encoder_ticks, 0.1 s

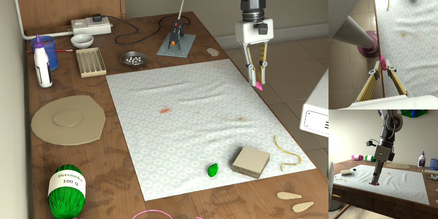R joints 4 29 131 15 34 21, 337 16 61, -21 16 -97, 63 78 -1, 17. Camera -101 1271 805, 44 -71 -55, -86 -51 -2
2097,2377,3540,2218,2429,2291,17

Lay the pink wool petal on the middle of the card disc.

2092,2378,3534,2218,2434,2296,16
